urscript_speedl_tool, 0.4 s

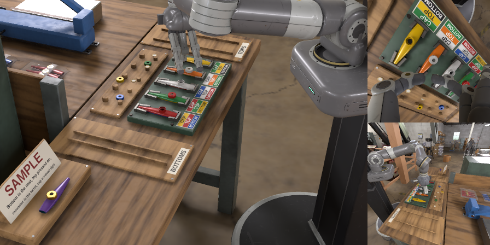R -6 916 1560, 4 99 -13, 27 -14 -95, 11, tips 0 -20 156, 30 124 158, 0 15 158, -30 124 158. Base. Camera 976, 0 60 80, 100 -1 0

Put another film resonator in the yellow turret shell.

speedl(in_tool([-0.074, -0.053, -0.008, 0.09, 0.24, -2.10]), a=5)
rq_move(227)
set_thumb([0.000, 0.000, 0.000])
set_index([0.000, 0.000, 0.000])
set_middle([0.000, 0.000, 0.000])
set_ring([0.000, 0.000, 0.000])
set_base([0.000, 0.000, 0.000])
